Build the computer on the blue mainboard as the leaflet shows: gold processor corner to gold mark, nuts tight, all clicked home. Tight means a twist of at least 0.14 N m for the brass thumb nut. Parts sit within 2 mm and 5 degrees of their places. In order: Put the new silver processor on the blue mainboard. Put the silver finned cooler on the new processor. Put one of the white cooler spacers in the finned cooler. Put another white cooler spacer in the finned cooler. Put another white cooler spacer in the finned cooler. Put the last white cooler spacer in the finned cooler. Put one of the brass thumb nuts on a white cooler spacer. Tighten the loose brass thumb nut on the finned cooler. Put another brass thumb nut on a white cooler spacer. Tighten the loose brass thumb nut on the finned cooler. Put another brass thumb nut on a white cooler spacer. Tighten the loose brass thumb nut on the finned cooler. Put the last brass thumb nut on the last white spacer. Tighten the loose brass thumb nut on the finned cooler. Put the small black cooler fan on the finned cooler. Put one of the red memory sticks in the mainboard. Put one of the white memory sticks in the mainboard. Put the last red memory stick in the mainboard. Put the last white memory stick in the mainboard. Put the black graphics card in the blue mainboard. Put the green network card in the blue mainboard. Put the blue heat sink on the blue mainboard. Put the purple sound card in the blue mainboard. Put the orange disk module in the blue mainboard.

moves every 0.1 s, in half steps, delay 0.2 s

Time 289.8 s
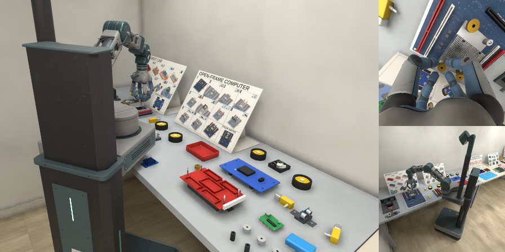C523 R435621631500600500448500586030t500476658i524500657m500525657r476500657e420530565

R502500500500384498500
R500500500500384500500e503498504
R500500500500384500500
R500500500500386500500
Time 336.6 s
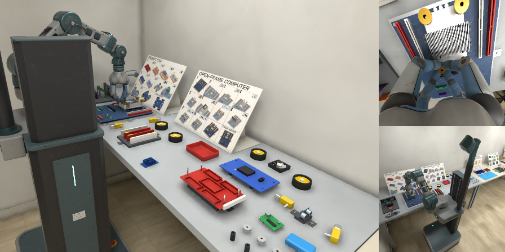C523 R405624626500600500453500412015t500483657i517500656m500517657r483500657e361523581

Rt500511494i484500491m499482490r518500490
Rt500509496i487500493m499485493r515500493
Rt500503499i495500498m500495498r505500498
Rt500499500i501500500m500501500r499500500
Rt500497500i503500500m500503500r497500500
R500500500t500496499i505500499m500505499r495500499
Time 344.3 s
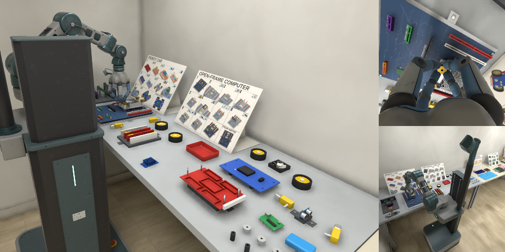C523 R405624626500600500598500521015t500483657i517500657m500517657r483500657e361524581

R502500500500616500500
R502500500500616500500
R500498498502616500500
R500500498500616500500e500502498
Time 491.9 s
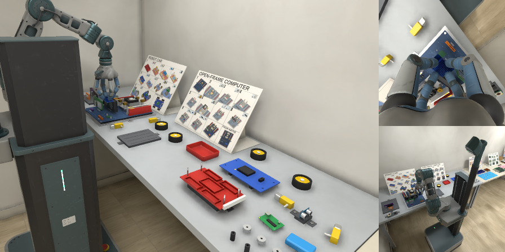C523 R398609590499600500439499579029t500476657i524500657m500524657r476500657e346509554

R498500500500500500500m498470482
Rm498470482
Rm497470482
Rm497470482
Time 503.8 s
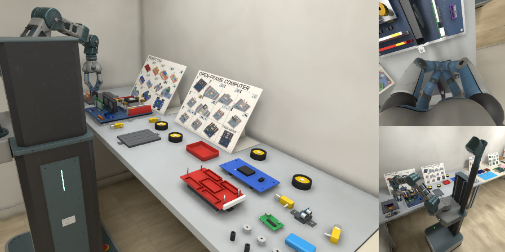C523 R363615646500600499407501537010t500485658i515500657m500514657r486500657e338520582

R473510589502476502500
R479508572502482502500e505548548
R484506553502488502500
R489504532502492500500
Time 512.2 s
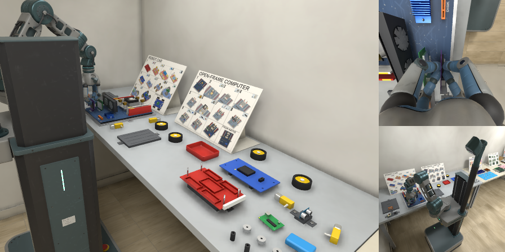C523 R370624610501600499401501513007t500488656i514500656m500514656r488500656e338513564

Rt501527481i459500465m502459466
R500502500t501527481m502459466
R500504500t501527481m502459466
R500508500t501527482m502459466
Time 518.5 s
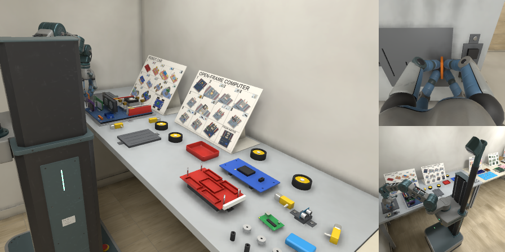C523 R345630666500600500401500514014t500484658i517500658m500517658r483500658e334537600

Rt500503499i497500499m500497499r502500499
Rt500514492i480500489m500481489r519500489
Rt500525484i464500475m500466475r534500475
Rt500531477i456500463m500457463r543500464
Ri458500464r541500465
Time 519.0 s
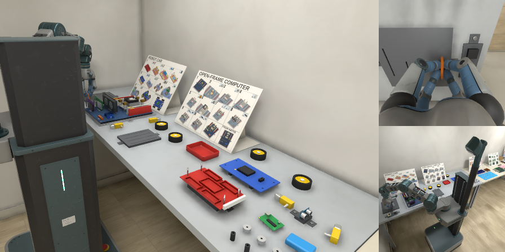C523 R345630666500600500401500514008t500487658i515500658m500514658r486500657e334537600

R500494500t500529479m500459465r540500466
R500484500i459500465
R502466498
R503444495
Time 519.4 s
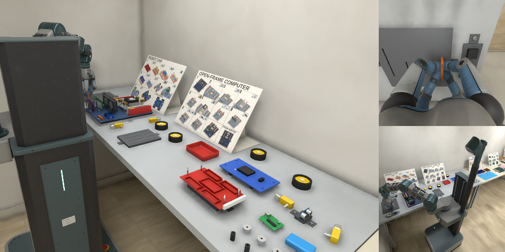C523 R345629666500600500401500514006t500488656i513500657m500513657r488500656e334536600

R507438483
R513446466
R523458440
R534470416
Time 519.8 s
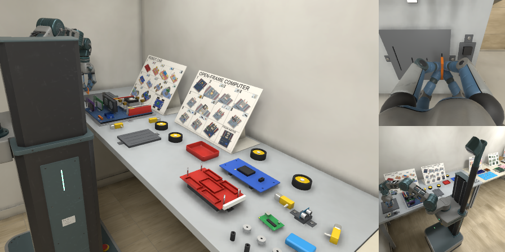C523 R347618663500600500401500514006t500488656i513500657m500513657r488500656e334529595

R541476399e496452420
R542476392
R542478390
R541480397
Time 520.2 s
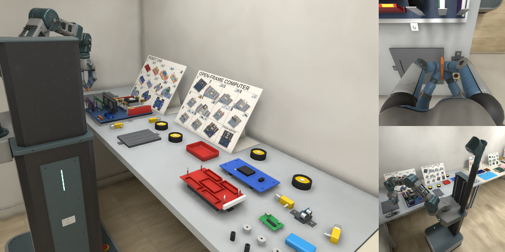C523 R354612645500600501401500514006t500488656i513500657m500513657r488500656e333518578

R535484414
R526488433
R517492455
R512496472498502500500
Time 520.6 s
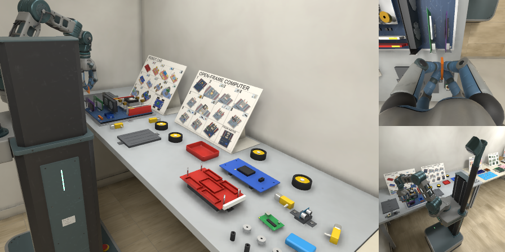C523 R362608624500600501401500514006t500488656i513500657m500513657r488500656e333510564

R506498487
R501500496
hold
R500500500
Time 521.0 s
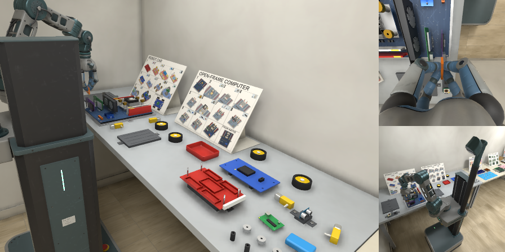C523 R364607619500600501401500514006t500488656i513500657m500513657r488500656e333509562

hold
B496500500
B486500500
B472500501
B459500501
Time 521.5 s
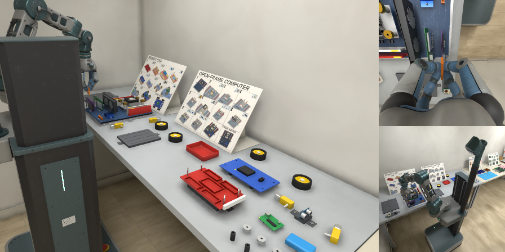C523 R364607618500600500401500514006t500488656i513500657m500513657r488500656e333509562

B449500502
B445500502
B445500502
Rt500528480m501459464 B448500502
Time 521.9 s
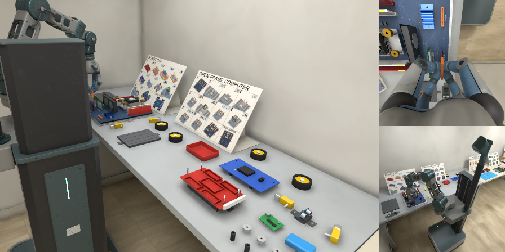C523 R376607602500600500401500514006t500488656i513500657m500513657r488500656e347509543

B456500502
B468500501
B483500500
hold
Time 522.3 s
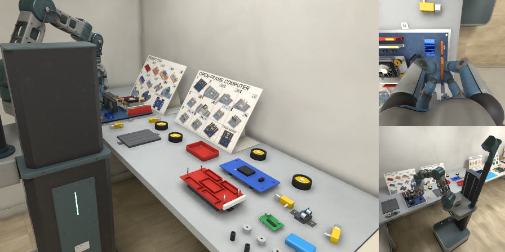C523 R388607585500600500401499514006t500488656i513500657m500513657r488500656e358509527

hold
hold
hold
hold
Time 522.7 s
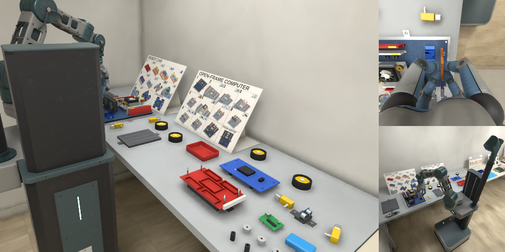C523 R389607583500600500401500514006t500488656i513500657m500513657r488500656e359509526

hold
R500508500
R502520500
R502538500498498500500
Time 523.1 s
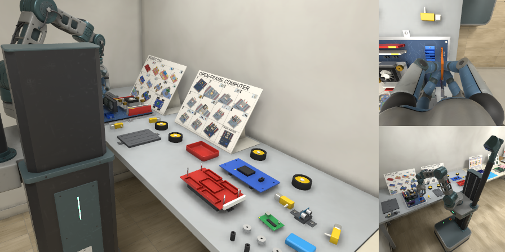C523 R389607583500600500401500514006t500488656i513500657m500513657r488500656e359509527

R504550499496496503500
R502552498
R502544500
R500530500
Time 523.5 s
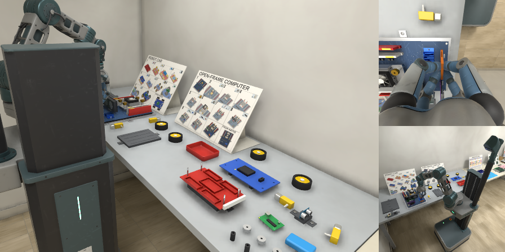C523 R390616583499600498401499512006t500488656i513500657m500513657r488500656e362512531

R500516500
R500506500
Ri459499464m501459464r539499466
Ri459499464m501459464r539499466
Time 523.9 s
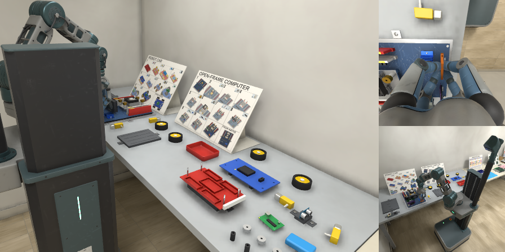C523 R390622583498600498401499512006t500488656i513500657m500513657r488500656e363514533

R500500500i459499464m501459464r539499466
Rm501459464r539499466
Rm501459464r539499466
Rm501459464r539499466
Rt501527481i459499465m501459464r539499467
Ri459499465m501459464r539499467
R500506500i459499465m501459464r539499467
R500512498i459499465m502459464r539499467
R500512498i459499465m502459464r539499467
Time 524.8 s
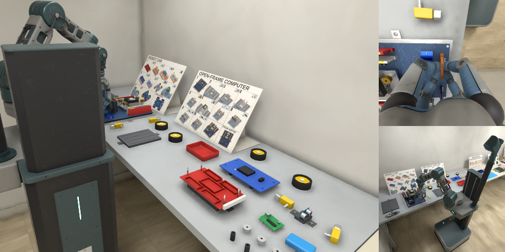C523 R390622583499600498401499512006t500488656i513500657m500513657r488500656e363514533

R500510500t501527481i459499465m502459464r539499467
R500508500t501527481i459499465m502459464r539499467
R500506500t501527481i459499465m502459464r539499467
R500506500t501527481i459499465m502459464r539499467
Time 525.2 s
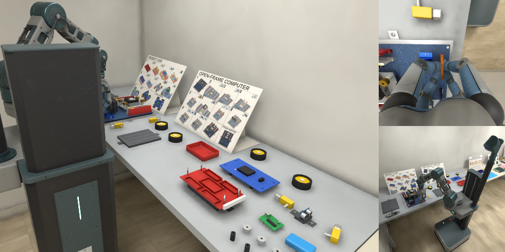C523 R390625583498600498401499512006t500488656i513500657m500513657r488500656e363515534

R500508500t501527481i459499465m502459464r539499467
R500510500t501527481i459499465m502459464r539499467
R500510500t501527481i459499465m502459464r539499467
R500514500t501527481i459499465m502459464r539499467
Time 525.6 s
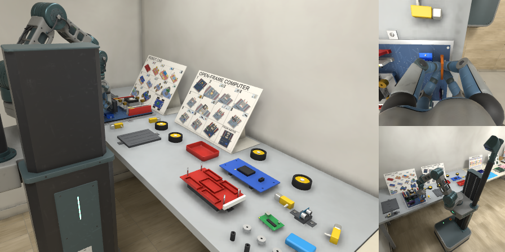C523 R390625583498600499401499512006t500488656i513500657m500513656r488500656e364515535

R500516500t501527481i459499464m502459464r539499466
R500518500t501527481i459499464m502459464r539499466
R498520500t501527481i459499465m502459464r539499467
Rt500529479m500460465r540500466
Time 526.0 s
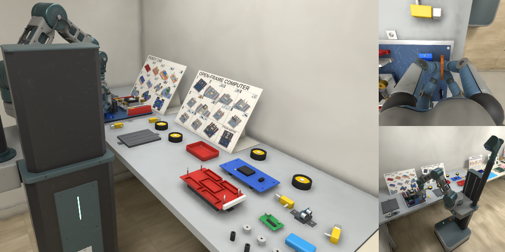C523 R390627583498600499401499512005t500488656i513500656m500513656r488500656e364516535

hold
R500512500
R500508500
R500506500
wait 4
R500504500t500515491i477500485m500477485r523500485
R500500500t500499500i501500500m500501500r501500500
Rt500498500i502500500m500502500r498500500
R500500500t500496500i504500500m500504500r496500500
R500494500t500492500i507500500m500507500r492500500
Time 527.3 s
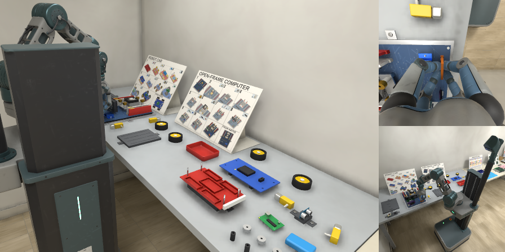C523 R390627583499600498401499512010t500486657i516500657m500515657r486500657e364516535

R500482500t500491500i508500500m500508500r491500500
R500464500i507500500m500507500r492500500
R500452500i502500500m500502500r497500500
R500452500t500500501r500500501
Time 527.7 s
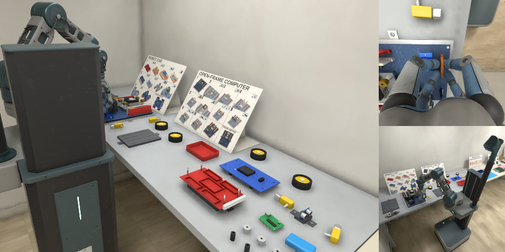C523 R390623583499600499401499512026t500478657i523500657m500523657r478500657e363514533

R500460500
R500472500500500500500
R500484500
hold
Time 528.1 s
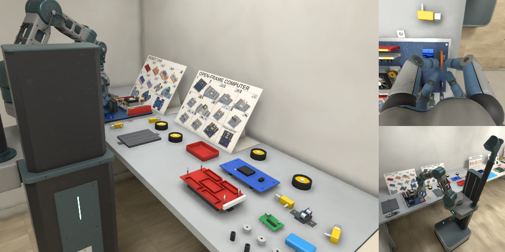C523 R390614583499600499401499512026t500477658i523500657m500523657r477500658e361511530

hold
hold
R500488500t500488500i511500501m500512501r488500500
R500472500t500476500i523500501m500524501r476500500
R500452500t500466499i534500500m500534500r465500499
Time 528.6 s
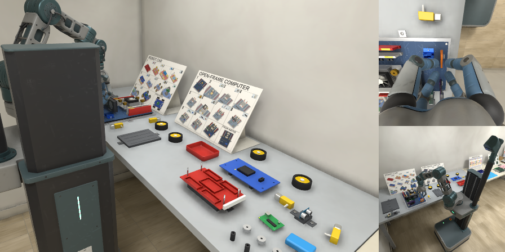C523 R390613583499600499401499512026t500478658i523500657m500523657r478500658e361511530

R500436500t500462500i539500500m500539500r461500500
R500432500502500498500t500462499i541500499m500540499r459500499
R500440500t500463499i541500499m500541499r460500499
R500460500t500477500
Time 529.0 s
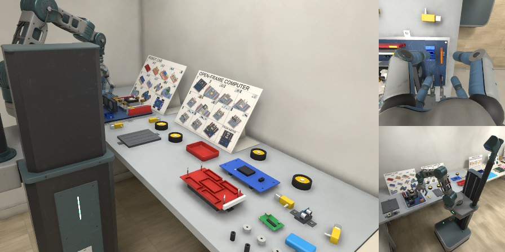C523 R390602583499600499401499512102t500438658i559500658m500559658r441500658e358507525

R500478500500500500500t500487500
Rt500495500
R500496500i501500500r498500500
hold
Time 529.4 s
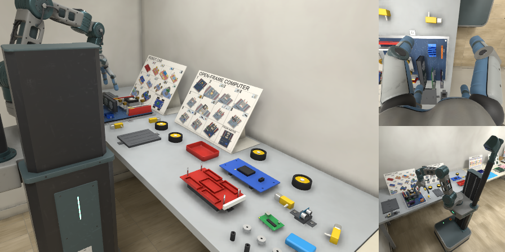C523 R390594583500600500401500512160t500408658i593500657m500593657r408500657e357506522

hold
hold
hold
hold
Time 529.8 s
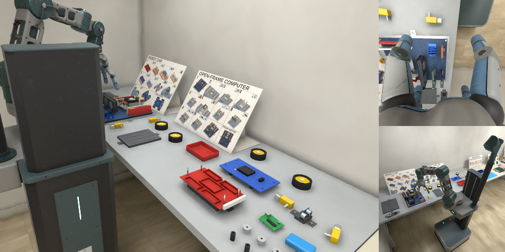C523 R390594583500600500401500512160t500406658i593500657m500594657r406500657e357506523

hold
hold
hold
hold
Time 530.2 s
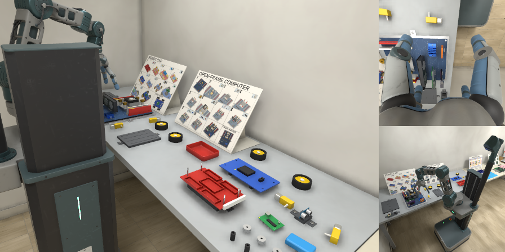C523 R390594583500600500401500512160t500406658i593500657m500594657r406500657e357506523

hold
hold
hold
hold
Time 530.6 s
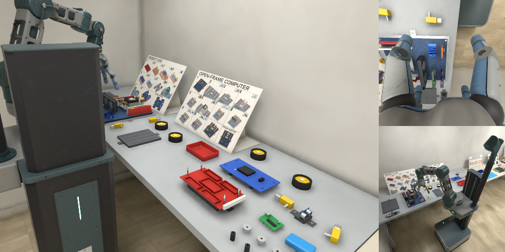C523 R390594583500600500401500512160t500406658i593500657m500594657r406500657e357506523

done
